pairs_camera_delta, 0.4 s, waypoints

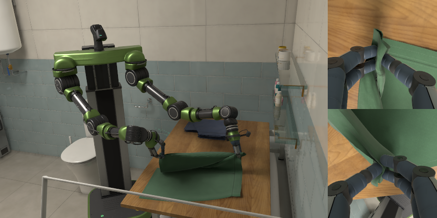R -12 243 1503, 42 76 49, -55 65 -53, 0, tips 0 -9 144, 12 5 146, -12 5 146. L 398 246 1511, 30 87 39, -13 44 -89, 1, tips 0 5 145, 12 -14 146, -12 -13 146. Base. Camera 909, -5 -93 -35

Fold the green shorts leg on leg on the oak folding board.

R: position x=+1 y=-4 z=+10 rotation rx=+0.5 ry=+0.5 rz=+0.0 thumb thumb_x=+0 thumb_y=+26 thumb_z=-16 index index_x=+0 index_y=-21 index_z=-12 middle middle_x=+0 middle_y=-20 middle_z=-11 | L: position x=+2 y=-4 z=+8 rotation rx=+0.0 ry=+0.1 rz=+0.0 grip=-1 thumb thumb_x=+0 thumb_y=-26 thumb_z=-17 index index_x=+0 index_y=+20 index_z=-9 middle middle_x=+0 middle_y=+20 middle_z=-10 | base forward=+10 left=-6 turn_left=+0.2
